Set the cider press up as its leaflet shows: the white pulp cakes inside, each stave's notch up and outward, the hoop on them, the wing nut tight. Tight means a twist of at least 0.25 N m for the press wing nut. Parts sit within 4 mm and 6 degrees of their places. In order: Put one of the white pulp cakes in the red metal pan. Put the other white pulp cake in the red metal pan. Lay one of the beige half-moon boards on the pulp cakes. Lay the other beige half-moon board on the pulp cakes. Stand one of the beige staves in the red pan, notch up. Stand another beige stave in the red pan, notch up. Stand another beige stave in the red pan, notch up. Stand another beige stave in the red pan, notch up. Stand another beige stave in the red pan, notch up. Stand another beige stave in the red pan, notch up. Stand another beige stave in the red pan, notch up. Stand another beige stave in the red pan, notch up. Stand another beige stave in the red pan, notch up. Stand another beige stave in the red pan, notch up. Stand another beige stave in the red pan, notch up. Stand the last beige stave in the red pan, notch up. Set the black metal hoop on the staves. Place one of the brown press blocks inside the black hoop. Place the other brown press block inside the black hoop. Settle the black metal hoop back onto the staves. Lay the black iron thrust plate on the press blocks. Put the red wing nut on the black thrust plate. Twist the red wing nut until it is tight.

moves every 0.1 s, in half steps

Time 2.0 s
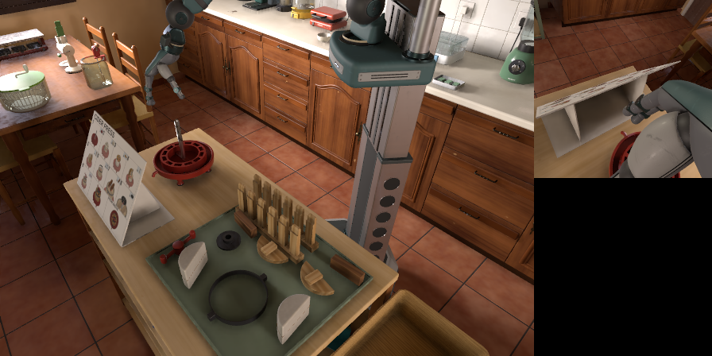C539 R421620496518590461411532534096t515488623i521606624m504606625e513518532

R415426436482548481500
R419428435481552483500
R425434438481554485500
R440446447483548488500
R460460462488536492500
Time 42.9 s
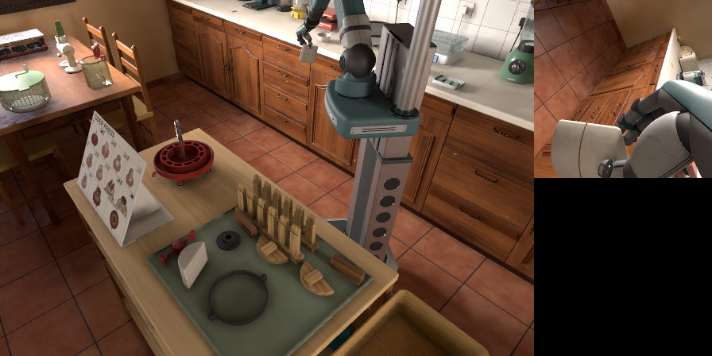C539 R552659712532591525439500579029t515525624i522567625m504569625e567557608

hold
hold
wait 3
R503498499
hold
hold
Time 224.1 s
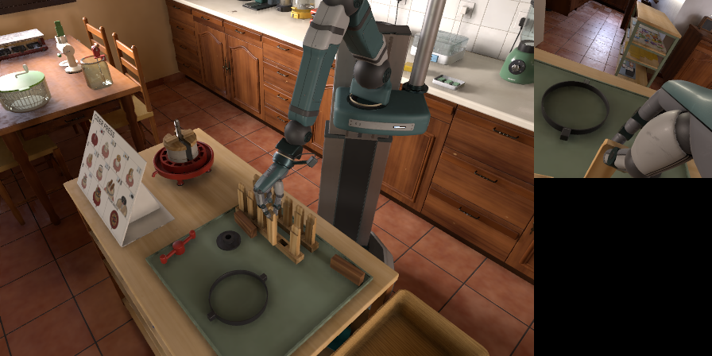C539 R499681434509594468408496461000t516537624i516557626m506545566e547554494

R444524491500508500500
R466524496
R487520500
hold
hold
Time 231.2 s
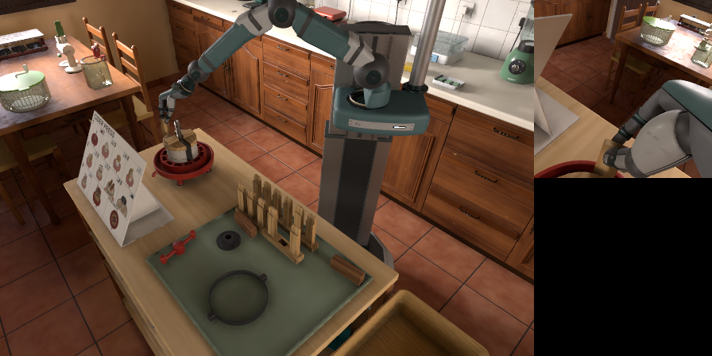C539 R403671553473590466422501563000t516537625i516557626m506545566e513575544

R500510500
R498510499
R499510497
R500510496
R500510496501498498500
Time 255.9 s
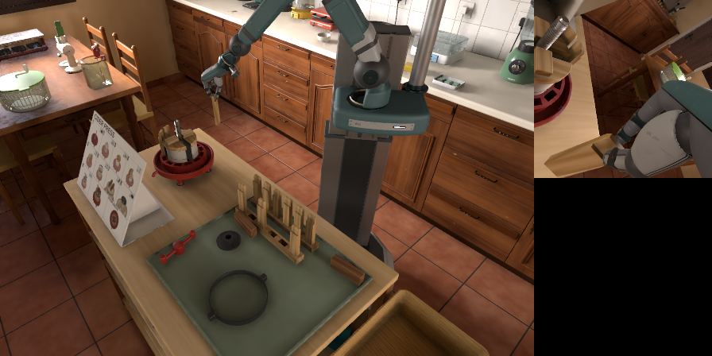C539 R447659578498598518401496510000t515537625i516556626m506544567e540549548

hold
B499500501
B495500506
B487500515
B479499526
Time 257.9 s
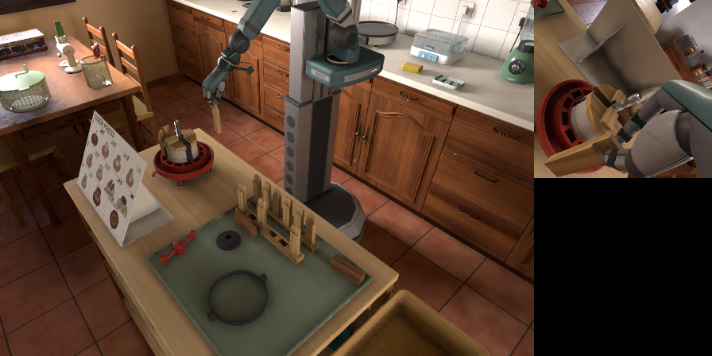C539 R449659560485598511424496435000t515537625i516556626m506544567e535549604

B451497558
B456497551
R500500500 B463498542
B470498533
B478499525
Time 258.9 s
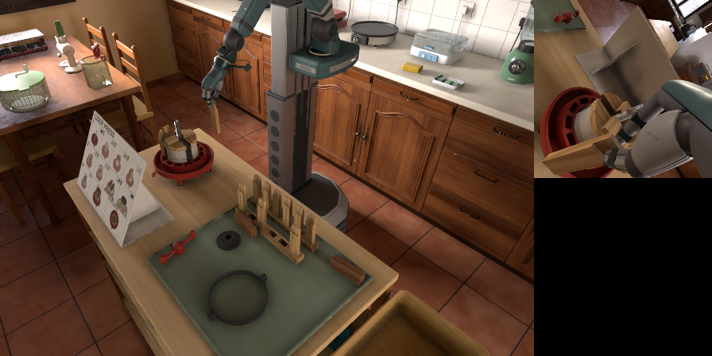C539 R444659563483598509435496424000t515537625i516556626m506544567e523549621

R493500509 B453502444
B446503435
R500498500 B445503435
B449503439
B457502448
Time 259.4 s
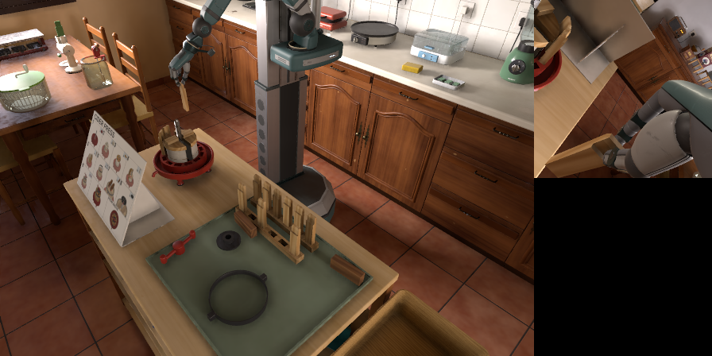C539 R407659611486598512420496440000t515537625i516556626m506544567e498549649

B470502463
R505500496500500500500 B486501480
hold
R504500494
hold
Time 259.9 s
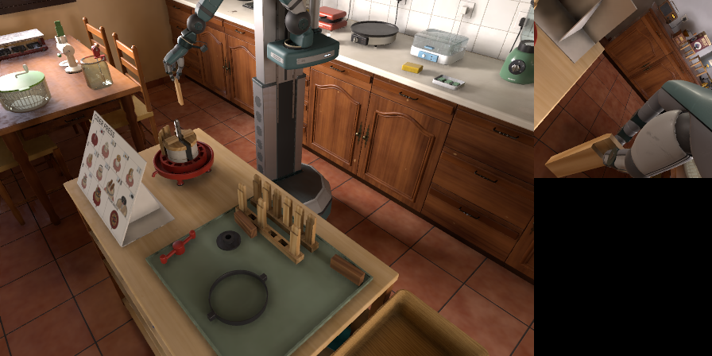C539 R401659622487598513417496444000t515537625i516556626m506544567e491549658

hold
hold
hold
hold
hold
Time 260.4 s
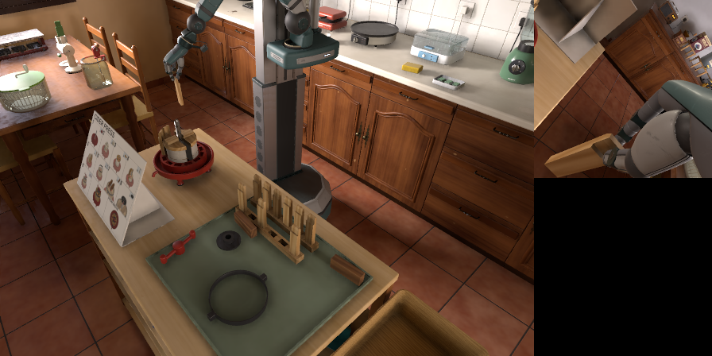C539 R401659622487598513417496444000t515537625i516556626m506544567e492549658

R503500481500496500500 B500500500
R508500458500492500500
R517502426500486500500
R525502399498482501500
R533500380498478501500
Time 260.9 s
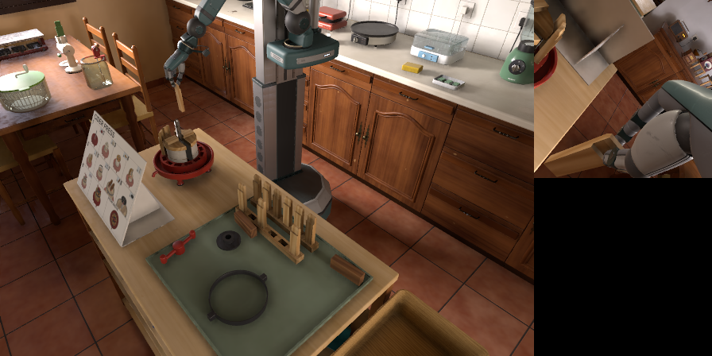C539 R405659604485598510424495435000t515537625i516556626m506544567e492550653

R542500372498476501500
R550502371498476501500
R557502370497476499500
R563502374497478499500
R564504383497478499500
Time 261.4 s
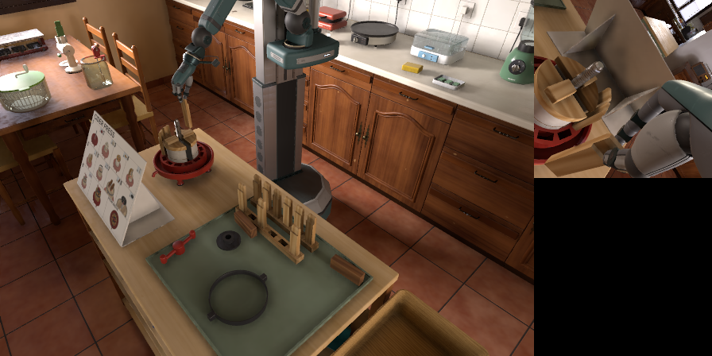C539 R419660570483598506441495420000t515537625i516556626m506544567e494554640

R556514405498482501500
R540524429498488501500
R521530457497494499500
R509534479
R502526490
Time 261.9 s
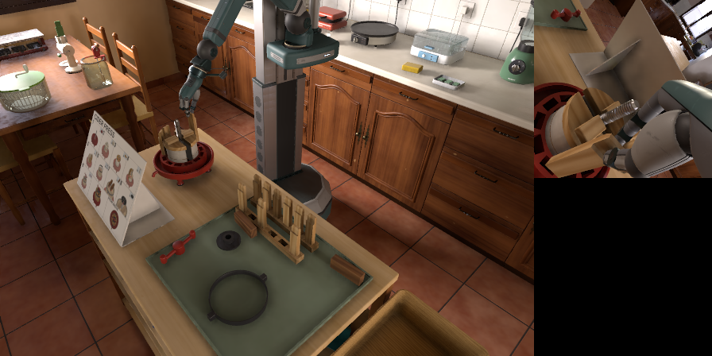C539 R426667557483599504447495415000t515537625i516556626m506544567e494560631

R500516496
R502508499
hold
R500500500
hold
hold
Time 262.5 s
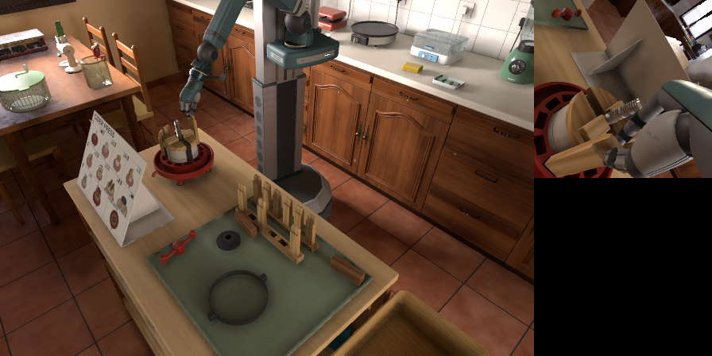C539 R426669556483599504447494415000t515537625i516556626m506544567e493561630

R497502499
R496506500497502499500
R497510499
R500510500
R500510500
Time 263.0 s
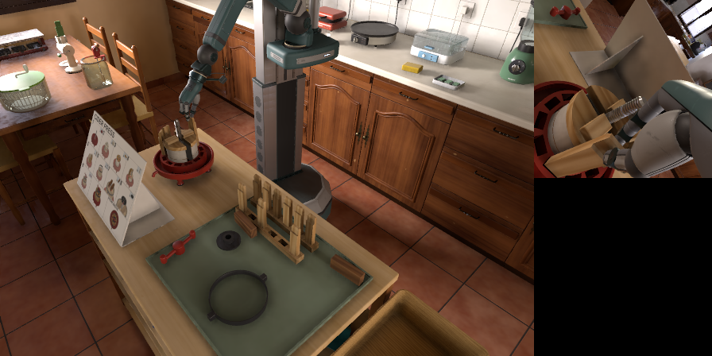C539 R425671556484599503446494416000t515537625i516556626m506544567e492563629

R500510500
R500510500
R500510500
R500512500
R500512500
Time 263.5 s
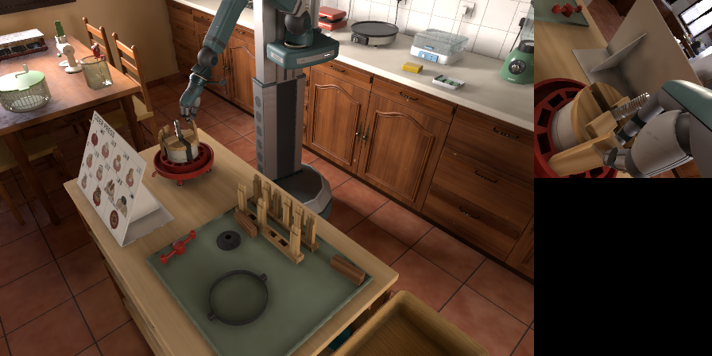C539 R425674556484599503446494416000t515537625i516556626m506544567e491564628

R500510500
R500510500
R500510500
R500510500
R500510500
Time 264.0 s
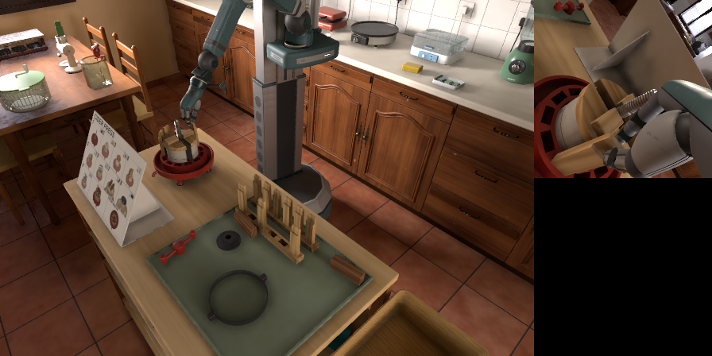C539 R425677556484599503446494416000t515537625i516556626m506544567e490566627

R500510500
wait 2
Rt501505499i501493498
Rt500502499i500497499
Rt500499500i500501500
Rt500497500i500503500
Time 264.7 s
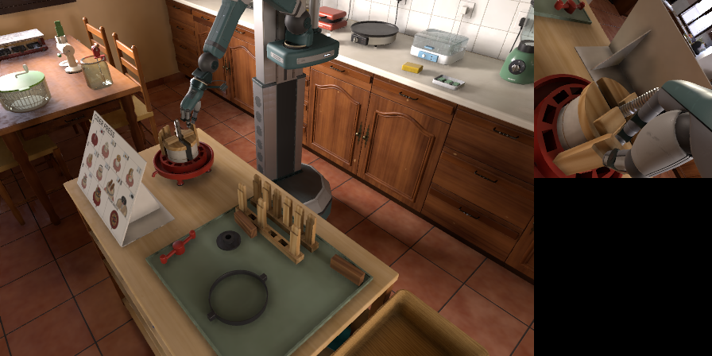C539 R425678556484599503446494416000t515535625i516556626m506544567e490566627

Rt500496500i499505500
Rt500494500i499508499m500500502
Rt500497499i499505499m500498504
Rt500499500m500499504
Rt500501500i500499500m500499504
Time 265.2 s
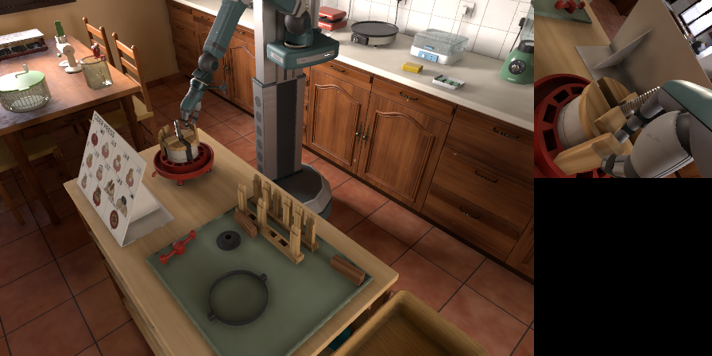C539 R425678556484599503446494416008t515530624i515563625m507543570e490567627

R500486500i500499500
R501468502m500500502
R501460502m500501502
R501462502
R500476500
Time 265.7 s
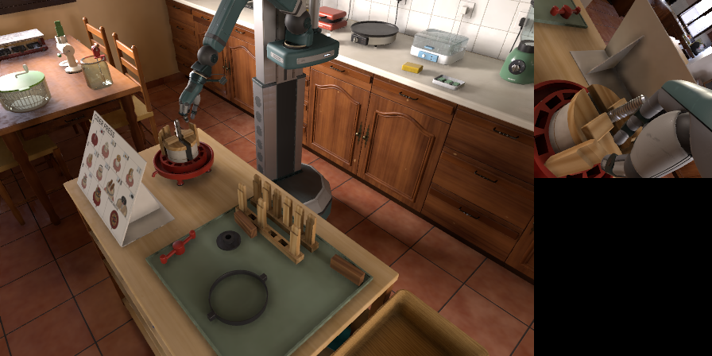C539 R425670556483599503446493416007t515531625i515562625m507543574e492562629

R500492500
hold
hold
hold
B506500506
B517500517
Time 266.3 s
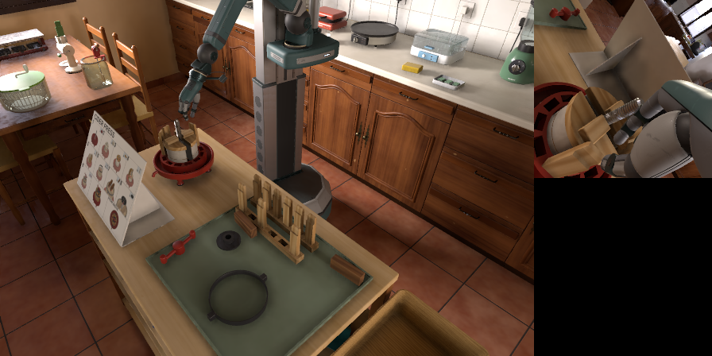C539 R426669555484599503447494416007t515531625i515562625m507543574e493562629

R503500497500500500500 B530501530
R506500493 B541502541
B550502549
R502500499 B557503555
B561503560
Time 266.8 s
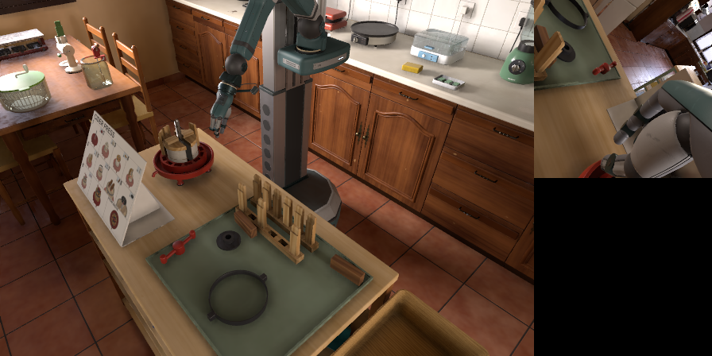C539 R463669520484599500461493408007t515531625i515562625m507543574e517562604

B562503561
B560503559
B556503555
B548502547
B538502536
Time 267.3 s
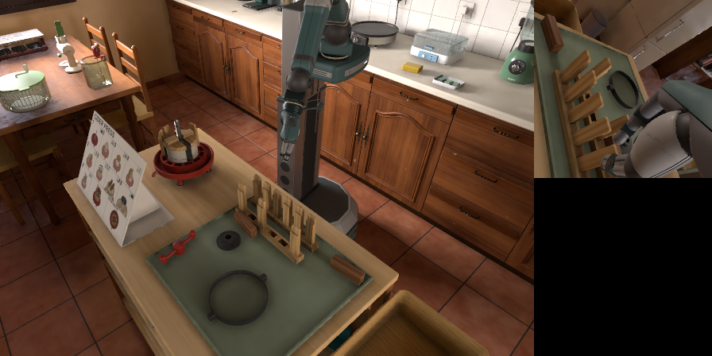C539 R518670484484599497481494402007t515531625i515562625m507543574e553562578

B526501525
R496498502 B514501512
R496500502 B505500501
R496500502 B505500492
B510500484
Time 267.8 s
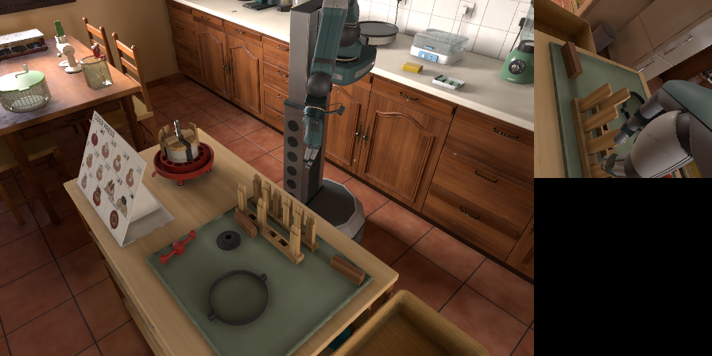C539 R530669478484599496485493401007t515531625i515562625m507543574e562562573

B517500476
R502500498 B523500468
B528499460
B532499453
R500500500 B537499448
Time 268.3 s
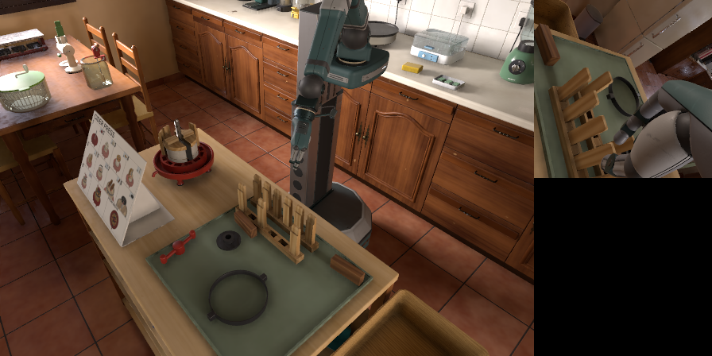C539 R520669476483599498473493404007t515531625i515562625m507543574e563562566

B541498442
B545497435
R498500500 B549497431
B552497428
B554496423
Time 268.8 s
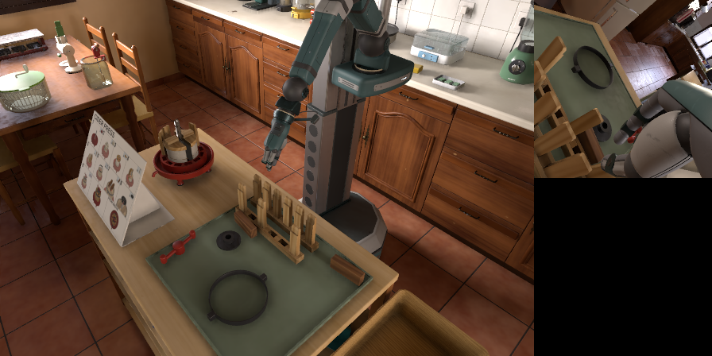C539 R499669476483599502450494414007t515531625i515562625m507543574e563562553

B556496420
B558495419
R498502501 B559495418
B559495418
B559495419
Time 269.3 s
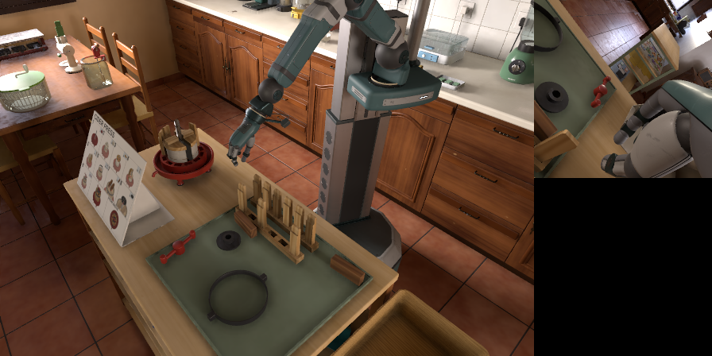C539 R474669483485599507426494433007t515531625i515562625m507543574e559562537

R498500501 B559495420
B557495422
B555496424
B553496428
B550496431
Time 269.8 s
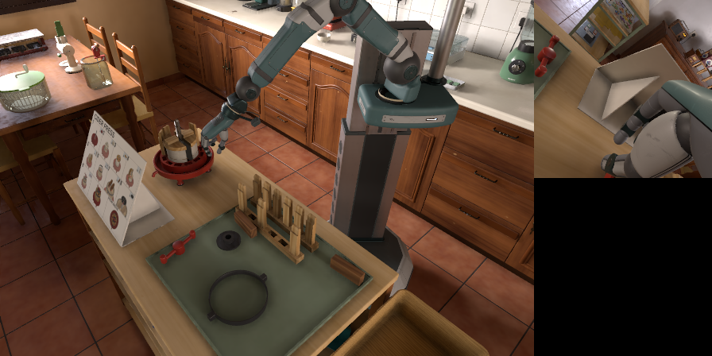C539 R453669497488599511409494458007t515531625i515562625m507543574e550562523

B547496435
R500500500 B544497442
B539497448
B534498453
R499498502 B530498460
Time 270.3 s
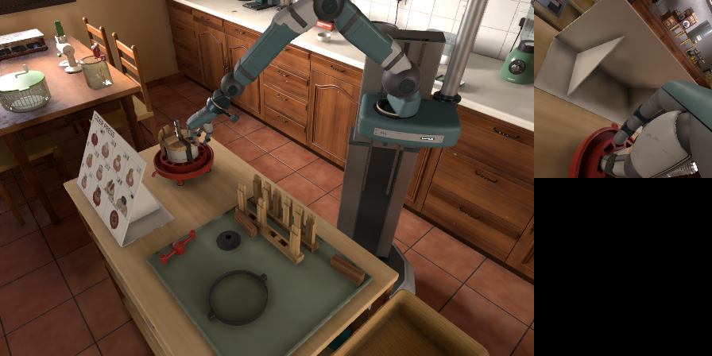C539 R441669511491599514402494480007t515531625i515562625m507543574e541562515

B525498467
R501500498 B519499474
B514499483
R502498501 B508499488
hold
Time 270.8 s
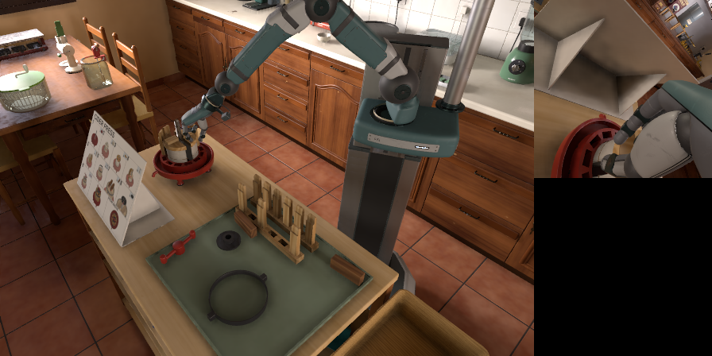C539 R436669516492599515401494488007t515531625i515562625m507543574e536562511

hold
hold
hold
hold
hold
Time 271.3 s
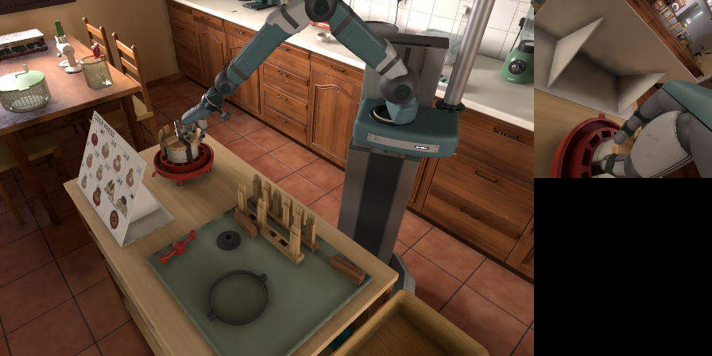C539 R437669517492599515401494489007t515531625i515562625m507543574e536562512

hold
hold
R501500496t500499500i500501500 B500500500
R511504484504494501500t500496500i500504500
R524506468506486500500
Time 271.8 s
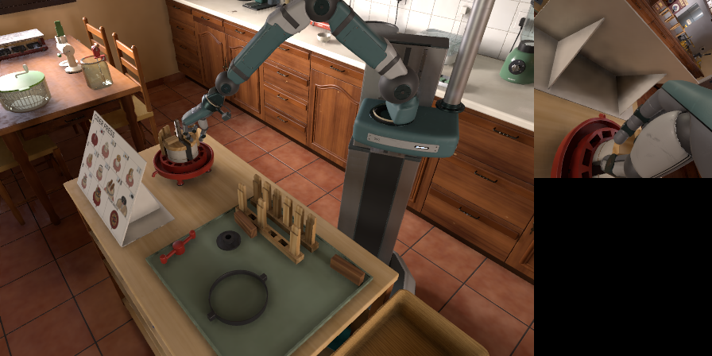C539 R437670516491598515401493487009t515530625i515564625m507543574e537561511

R542512442512476502500
R559518422516468503500
R573522409519462506500
R581524405519458506500
R586524407519458508500
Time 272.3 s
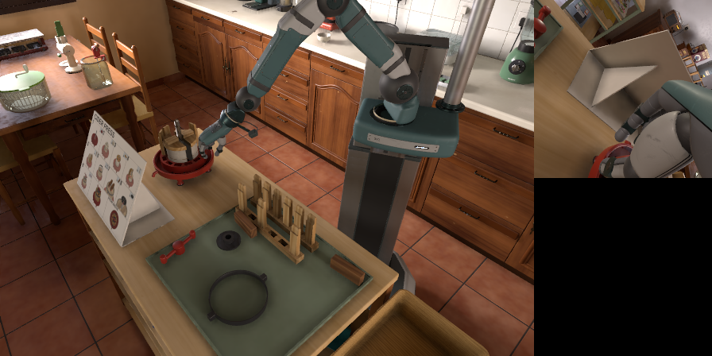C539 R454674496481595526410494456013t515527625i515566625m507543574e543556502

R588524414518460510500
R588524424516462509500
R580522434514466508500
R561516451510474507500
R539510468505484504500
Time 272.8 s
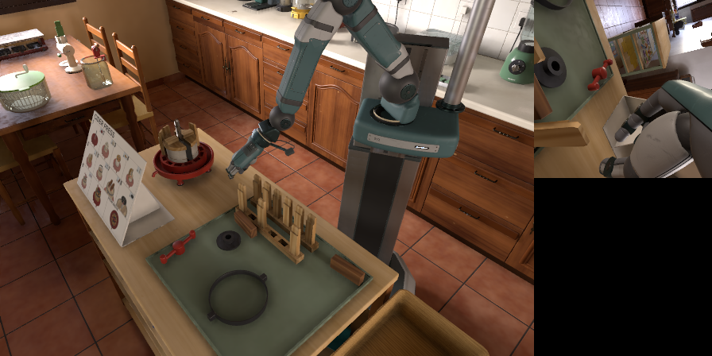C539 R475680478463588531430495429013t515527625i515566625m507543574e547553494

R520506483502492501500
hold
hold
hold
R498514499
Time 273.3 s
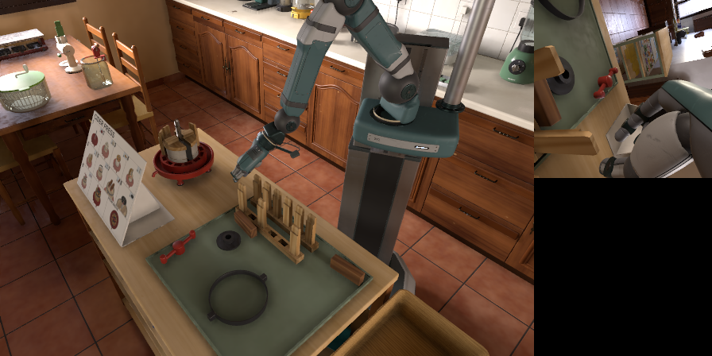C539 R477681476462587530432496426013t515527625i515566625m507543574e548553493

R498530499
R498538499500500500500
R500536500
R502522501
R500508500
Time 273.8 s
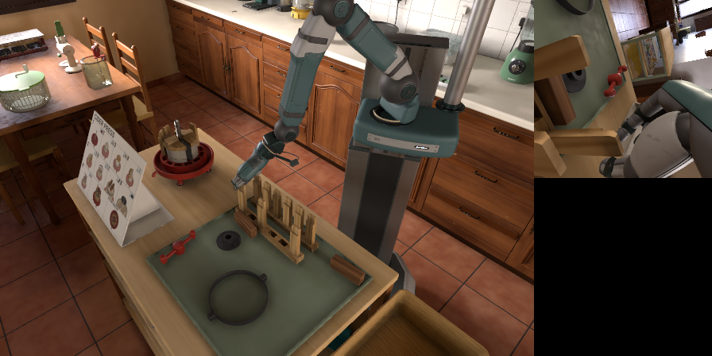C539 R477689476462587530432496426013t515527625i515566625m507543574e542559491

hold
Rt500507500i500495500
hold
Rt500506500i500495500
Rt500505500i500495500
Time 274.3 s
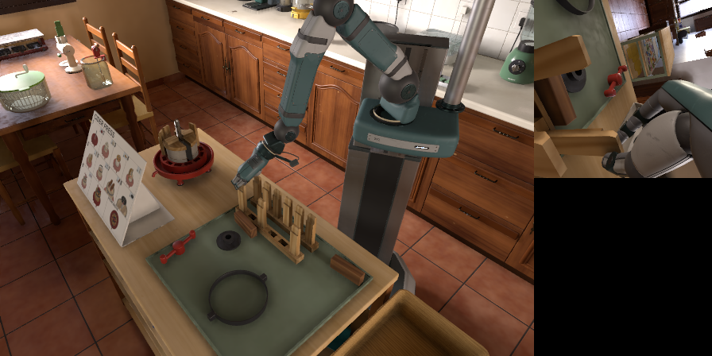C539 R477689476462587530432496426004t515534625i515561626m507543574e541559491

Rt500505500i500495500
Rt500505500i501495500
Rt500505500i501494500
Rt501504498i501496498
Rt501505497i501494497m500500497
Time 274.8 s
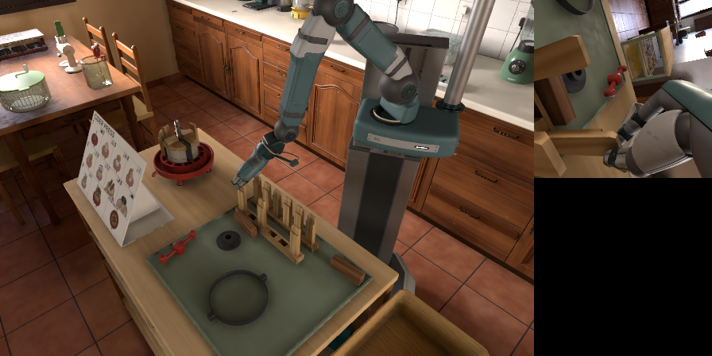C539 R477689476462587530432496426000t515537625i516557626m507543574e542559491

hold
Rm500500497
Ri500496499m500500497
hold
R500498500t501507498i501494498m500500497
R500488500t501509498i501492497m500500497
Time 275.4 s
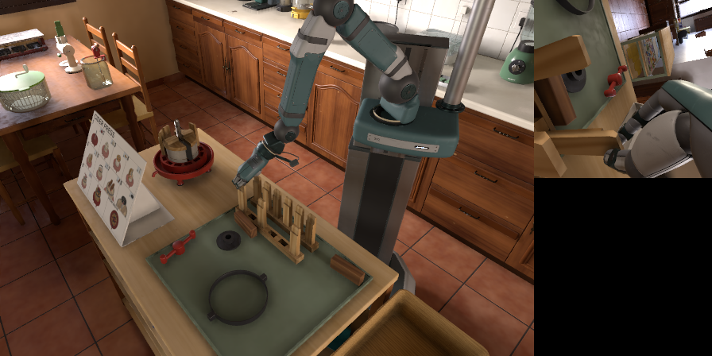C539 R477689476462587530432496426000t515537624i516557625m507544569e542559491

R500476500m500500497
R491460502m500500497
R478446504500502500500m500500497
R449440510500506500500
R422440516500508500500
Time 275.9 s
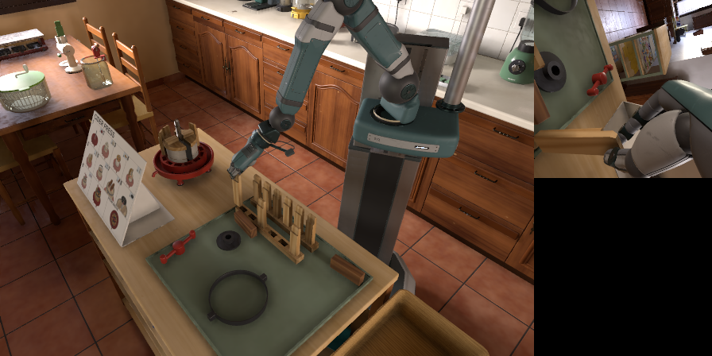C539 R471677477462587531431496428000t515538624i516557625m507544564e548553494

R401442525500508500500m500501498
R389444529502510501500
R385446536502510501500
R385448541500510500500
R389460550499512502500
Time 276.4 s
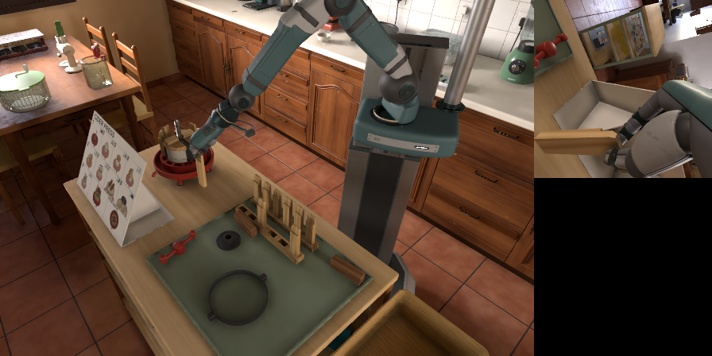C539 R442662485466587535425497434000t515538624i516557625m507545562e543556498

R392472560501512502500
R393484570501512502500
R397494578501514502500
R399500585501514502500
R404502590501514502500
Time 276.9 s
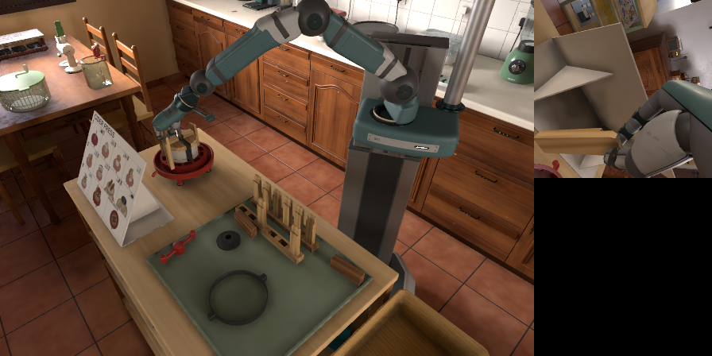C539 R413658505470587540417497444000t515538624i516557625m507545562e529571505

R416502598501514502500
R434502603501514502500
R461506595501512502500
R484510581502510501500
R497512553502506501500
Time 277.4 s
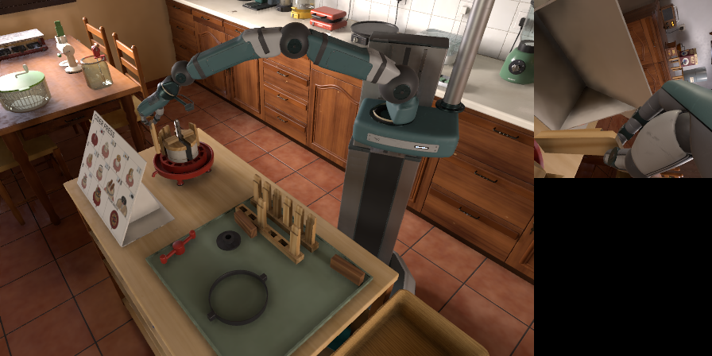C539 R398659530475587543411497454000t515538624i516557625m507545562e520588515

R501512525501504502500
R502506509
hold
R501500502
hold
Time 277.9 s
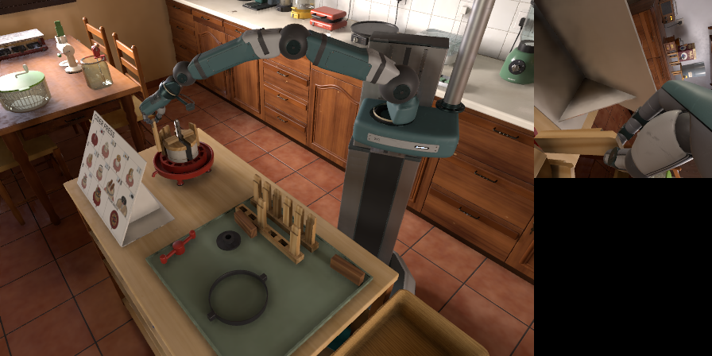C539 R398661533475586544410497456000t515538624i516557625m507545562e520589516

R500500500
hold
R500504500499500498500
R501514502499502498500
R503526505499502498500
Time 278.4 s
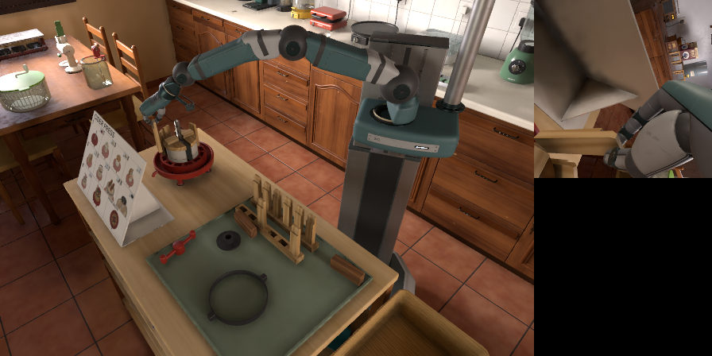C539 R398662534476587544410497456000t515538624i516557625m507545562e520590516

R507536506499502498500
R507534504499502498500
R506524502
R504514501
hold
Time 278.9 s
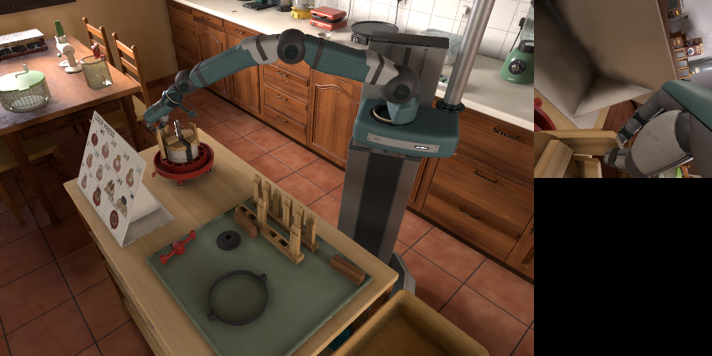C539 R400669535478587543410498457000t515538624i516557625m507545562e519593517

hold
R501500498
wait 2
R500508500
R498514499
R498512499
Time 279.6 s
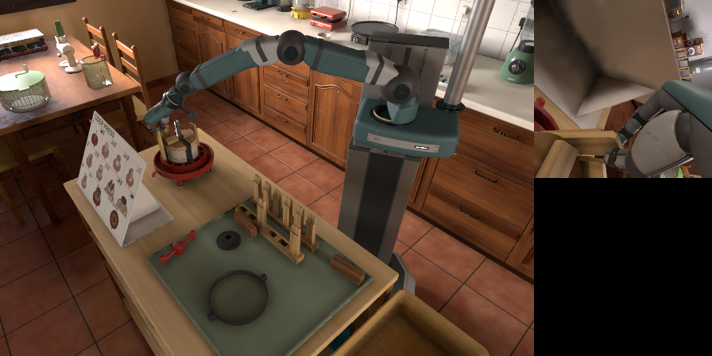C539 R400671534478587543410499457000t515538624i516557625m507545562e518594517

hold
hold
hold
hold
R500504500t502507498i501494498
R502506501
